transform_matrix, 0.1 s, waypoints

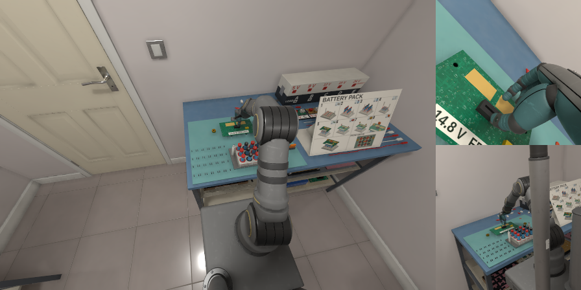R 598 -77 62, 0 0 -100, 100 1 0, 14, tips 13 21 104, 13 58 106, 5 37 62. Base. Camera 13 145 651, 60 -11 -80, -18 -98 0
matrix: -0.008 1.000 0.002 0.598 1.000 0.008 -0.002 -0.077 -0.002 0.002 -1.000 0.062; gripper: 0.014; thumb: 0.013 0.021 0.104; index: 0.013 0.058 0.106; middle: 0.005 0.037 0.062
base: 0.000 0.000 0.000

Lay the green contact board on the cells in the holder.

matrix: -0.009 1.000 0.002 0.597 1.000 0.009 -0.007 -0.077 -0.007 0.002 -1.000 0.041; thumb: 0.013 0.021 0.105; index: 0.013 0.057 0.106
